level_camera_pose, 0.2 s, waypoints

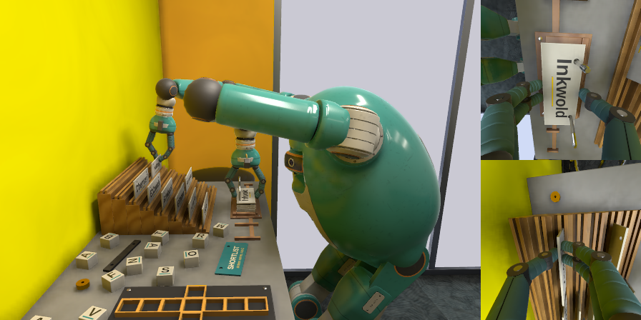R -285 274 1146, -17 99 0, 99 17 1, 0, tips 0 -9 145, 12 7 146, -12 7 146. L 14 363 1016, 0 100 1, -100 0 0, 54, tips 0 36 146, 12 -35 147, -12 -35 147. Base. Camera 414, 0 24 97, 100 1 0
R429569536483599500599517501000t500500500i500500500m500500500 L504591504500600501400500500054t500500500i500500500m500500500 B500500500

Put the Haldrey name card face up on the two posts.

R429567537483599500599517501000t500512495i500490496m500491496 L504591504500600501400500500064t500507500i500493500m500492499
